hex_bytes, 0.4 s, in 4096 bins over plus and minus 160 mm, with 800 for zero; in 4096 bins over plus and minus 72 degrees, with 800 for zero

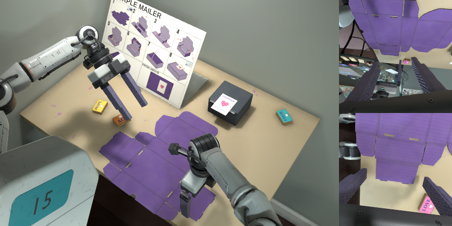R 74 1032 504, 0 100 0, 61 0 79, 128. L -119 902 731, 53 67 -52, 53 22 82, 72. Base. Camera 1087, -1 78 62, 100 1 0

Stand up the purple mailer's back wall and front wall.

8008008008008008000007D18758067CF7BB773703800800800
